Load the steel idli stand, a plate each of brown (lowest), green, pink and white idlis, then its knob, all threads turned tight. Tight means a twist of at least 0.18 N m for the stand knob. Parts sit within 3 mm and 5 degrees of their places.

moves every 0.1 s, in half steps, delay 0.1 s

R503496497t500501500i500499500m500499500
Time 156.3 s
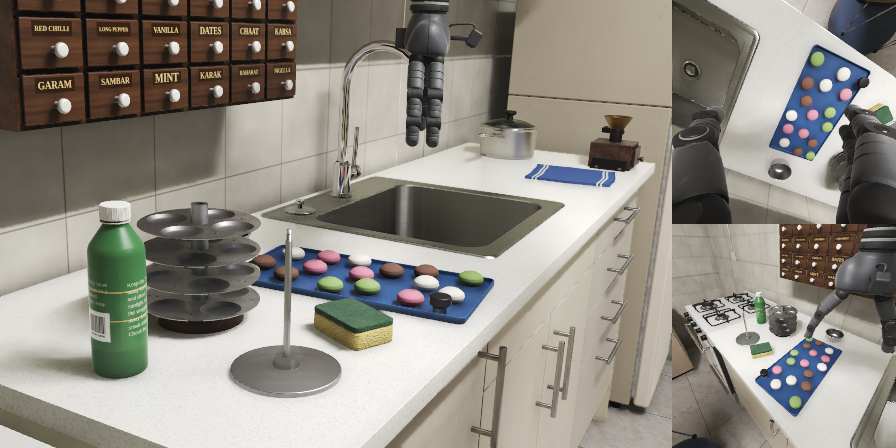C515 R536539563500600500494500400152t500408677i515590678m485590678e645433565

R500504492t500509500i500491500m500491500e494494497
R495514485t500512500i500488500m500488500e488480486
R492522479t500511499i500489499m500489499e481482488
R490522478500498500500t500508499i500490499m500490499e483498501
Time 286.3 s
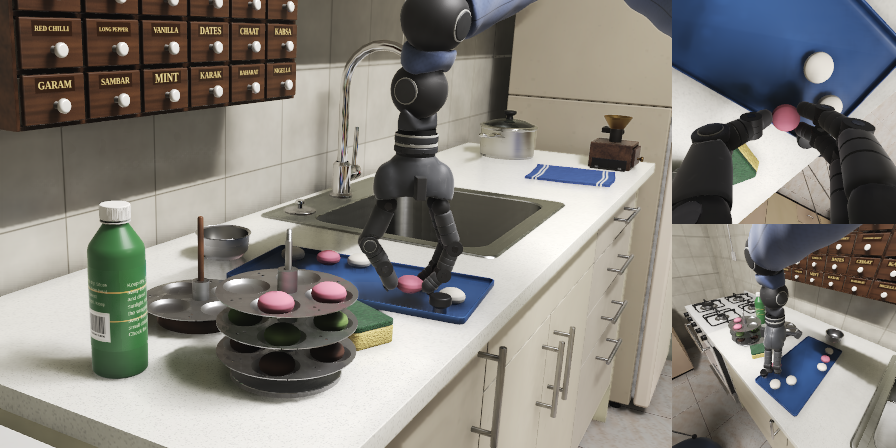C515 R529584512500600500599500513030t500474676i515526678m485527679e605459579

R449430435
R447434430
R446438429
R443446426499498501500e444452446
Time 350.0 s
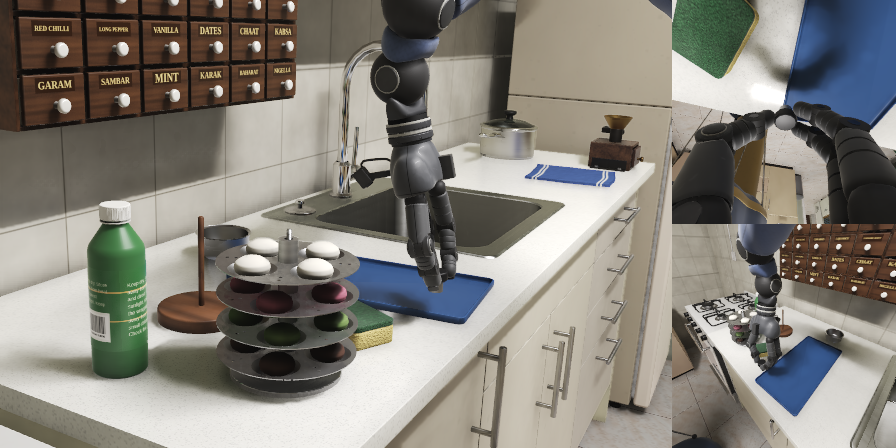C515 R537578500523597493527500596021t500478676i515521678m485521678e592441566

R439434436t500510497i500492498e452454446
R437438435e452458446
R437440435e453462444
R437442432i500492497e448484459
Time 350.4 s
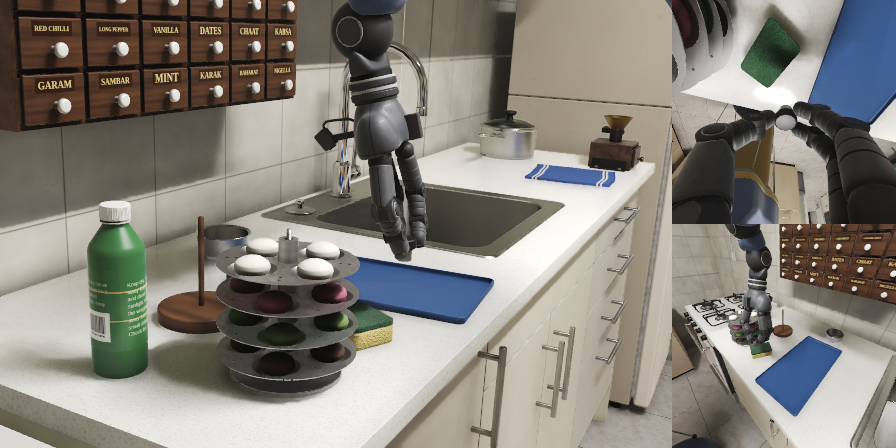C515 R524564488523597494527499596021t500478676i515521678m485521678e582429554

R437442432e443506473
R436444434e437522480
R434444432499498499500e438508468
R434446432e444488449
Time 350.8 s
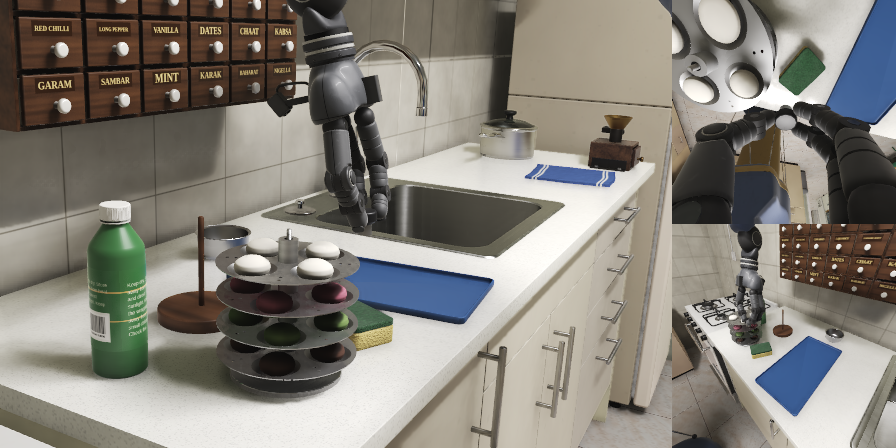C515 R510552474523597494527500596021t500478676i515521678m485521678e570427546

R436446431e444490449
R440450435e444504460
R449464446e453506466
R463480461
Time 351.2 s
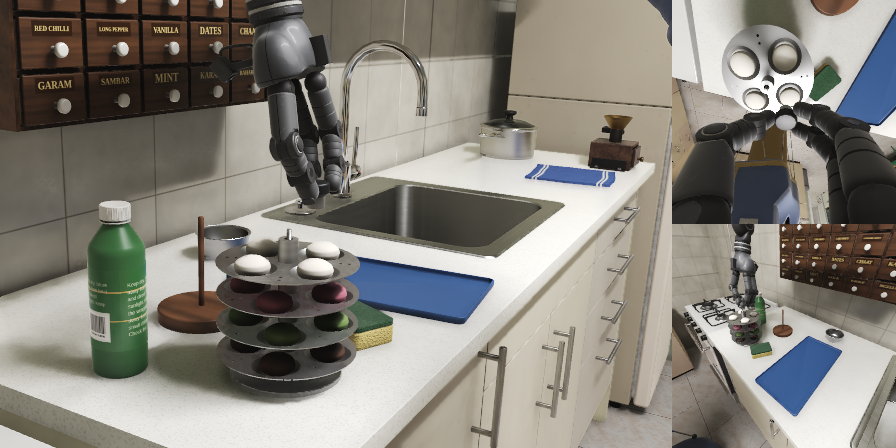C515 R496541461524597494526500597021t500478676i515521678m485521678e558425535

R482492478
R497494492
hold
hold
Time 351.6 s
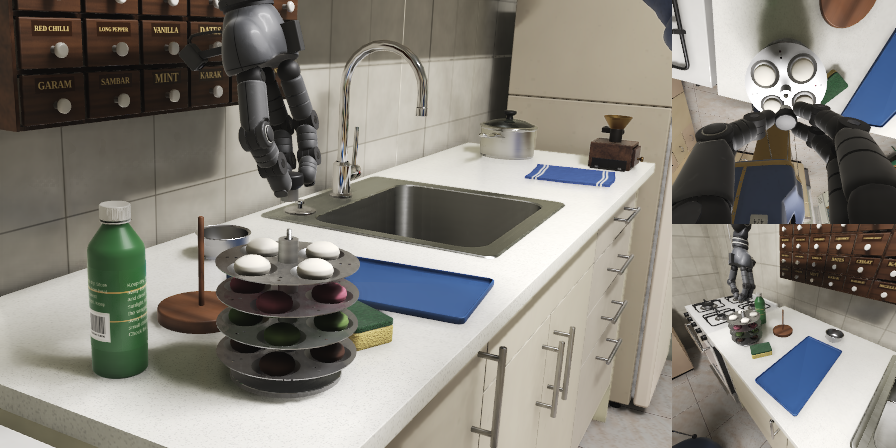C515 R490539456524597494526500597021t500478676i515521678m485521678e554425530

R500510497
R499522499
R499528499
R500524500500500503500
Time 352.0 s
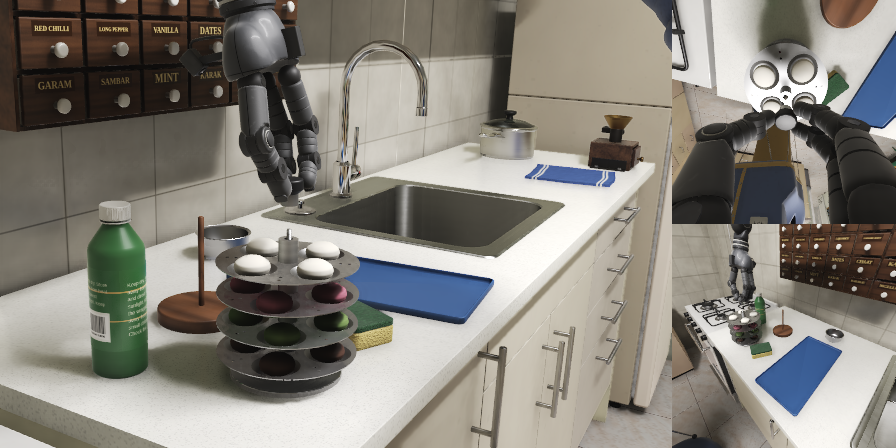C515 R490541456524597493526500597021t500478676i515521678m485521678e553426530

R503518500
R504512498
hold
hold
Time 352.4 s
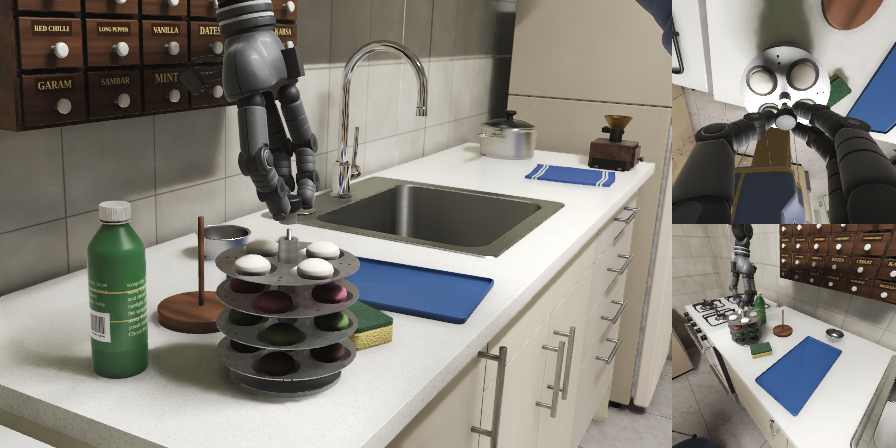C515 R490546456523597493526500597021t500478676i515521678m485521678e552428532

hold
hold
hold
R503496497
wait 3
R503498497
R503500497
R503502497
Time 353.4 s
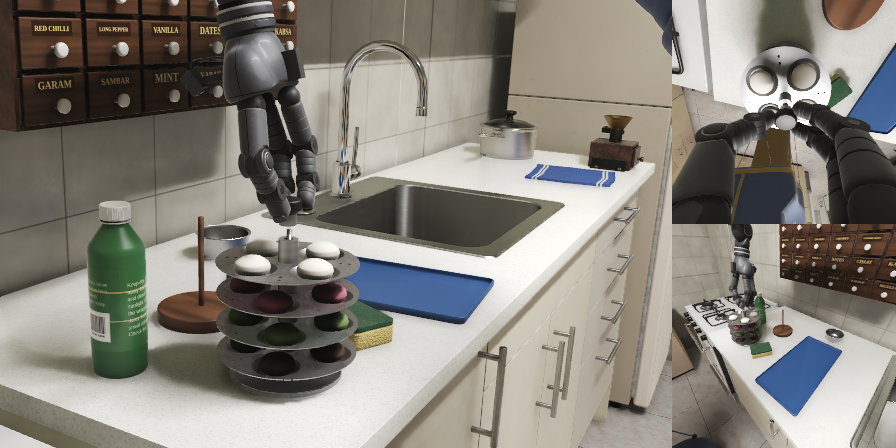C515 R490546456523597493526500597021t500478676i515521678m485521678e551428532

R503504497
R503504497
R503504497e490512505
R503506497
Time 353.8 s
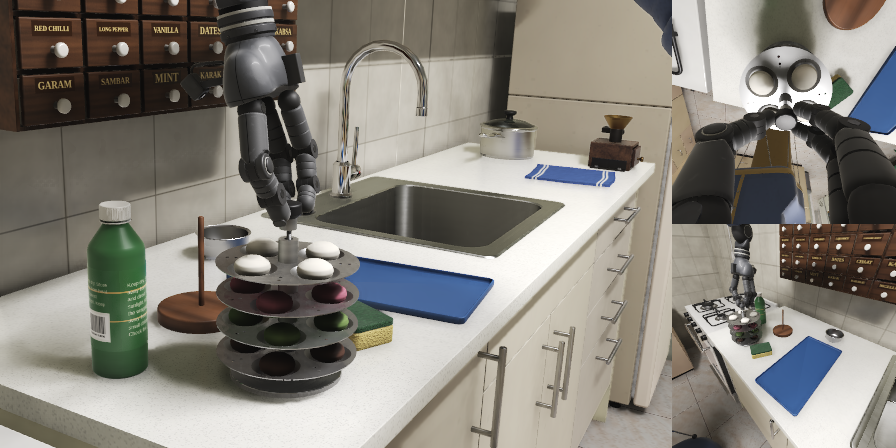C515 R490548456523597493526500597021t500478676i515521678m485521678e551428532

R503508497
R501506499
hold
hold
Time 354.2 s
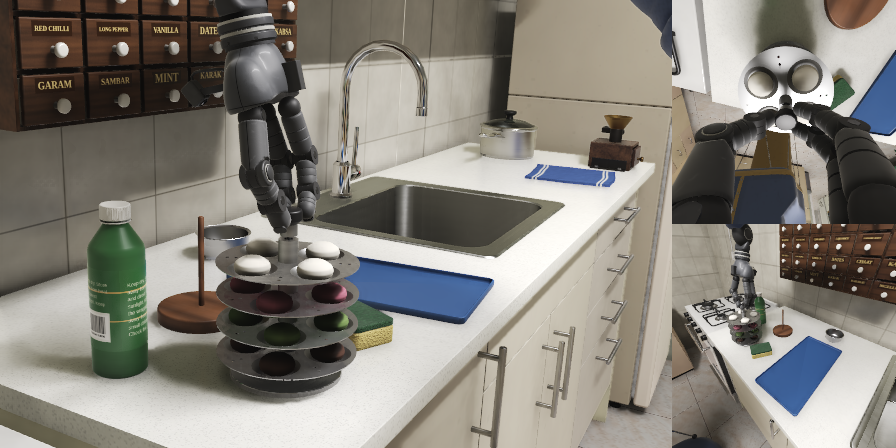C515 R490549456523597493526500597021t500478676i515521678m485521678e550430532

hold
Rt500507497i500494498m500495498
Rt500502499i500498499m500498499
Rt500499500i500501500m500501500
Rt500498500i500502500m500502500
Rt500497500i500503500m500503500
Rt500496500i500504500m500504500
Rt500494500i500506500m500508500
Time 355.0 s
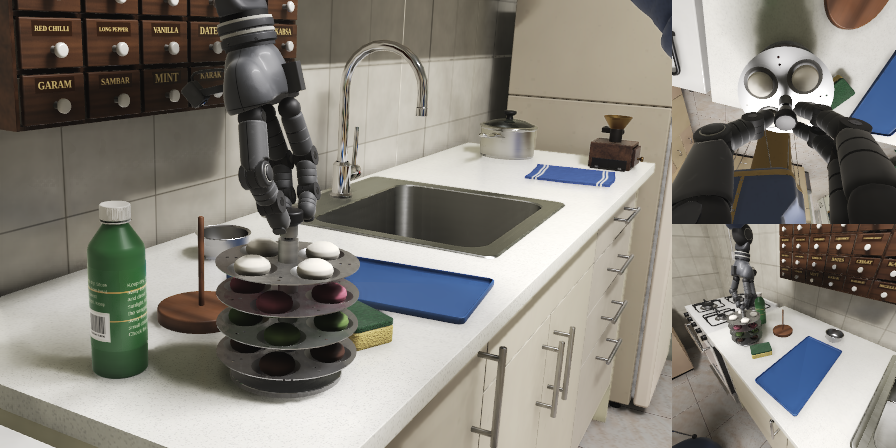C515 R490549456523597493526500597026t500475677i515523678m485523678e550430532

Ri500505500m500506500
Rm500503500
hold
hold
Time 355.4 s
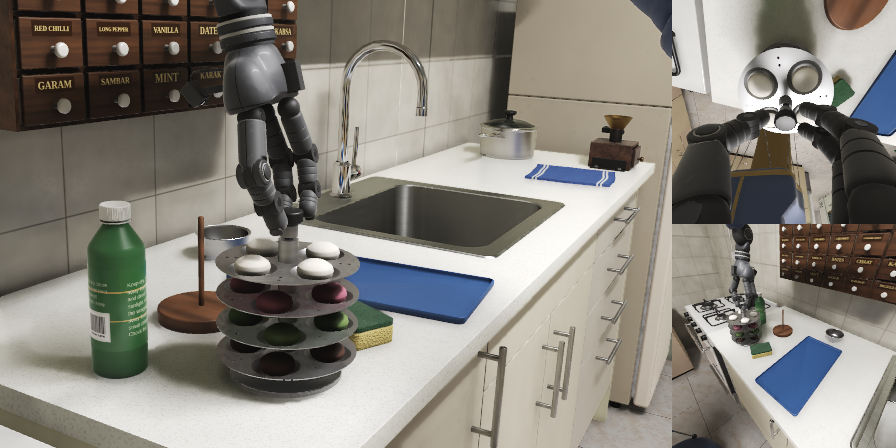C515 R490549456523597493526500597038t500469677i515529678m485530678e550430532

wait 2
R504496496502496507500
R507496495502492515500
R510496495504490522500e520512529
R511496497506488527500e515526538
